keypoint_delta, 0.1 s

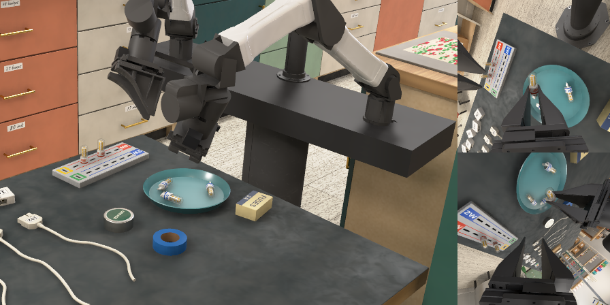R -120 554 1394, -11 76 -64, 36 -57 -74, 32. L -42 601 1351, -32 88 36, 93 37 -7, 15. Camera 697, 3 41 91, 100 -8 0

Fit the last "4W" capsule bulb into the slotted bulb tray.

R525505496515489479496475484 L501495481481486520489492502
